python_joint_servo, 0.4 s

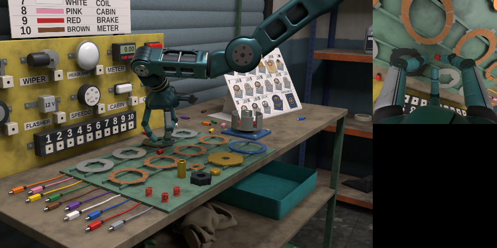R joints -27 43 49 -37 -108 -70, 543 163 57, 0 0 -100, 0 100 0, 28, tips 0 -23 152, 19 11 152, -19 11 153. Torso joints 758. Base. Camera -205 1055 414, 57 -78 -26, -80 -60 1
arm.servo_j([-0.465, 0.747, 0.850, -0.646, -1.890, -1.218])
arm.gripper.move(0.028)
arm.move_thumb(0.000, -0.023, 0.152)
arm.move_index(0.019, 0.011, 0.152)
arm.move_middle(-0.019, 0.011, 0.153)
torso.move(0.758)
base.move(0.000, 0.000, 0.000)

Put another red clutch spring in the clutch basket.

arm.servo_j([-0.467, 0.771, 0.693, -0.632, -1.783, -1.134])
arm.gripper.move(0.029)
arm.move_index(0.019, 0.011, 0.153)
arm.move_middle(-0.020, 0.011, 0.153)
